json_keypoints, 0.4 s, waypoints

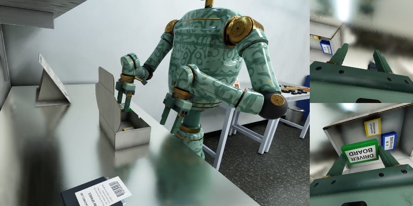R 420 -40 1033, 14 1 -99, -2 100 0, 82. L 327 220 1037, 27 -1 -96, 0 100 -1, 67. Base. Camera 721 748 1353, -49 -81 -33, -87 49 10
{"right": {"points": [403.8, -40.7, 1152.2, 420.9, -91.0, 1033.1, 419.3, 11.1, 1033.5]}, "left": {"points": [294.2, 221.5, 1152.0, 327.0, 263.8, 1036.1, 327.3, 176.6, 1037.1]}, "base": [0.0, 0.0, 0.000]}

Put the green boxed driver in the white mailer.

{"right": {"points": [438.1, -42.9, 1115.9, 454.9, -90.5, 996.8, 453.5, 6.1, 997.1]}, "left": {"points": [294.2, 222.0, 1151.9, 327.0, 264.2, 1035.9, 327.4, 177.0, 1037.1]}, "base": [-0.1, -0.1, 0.000]}
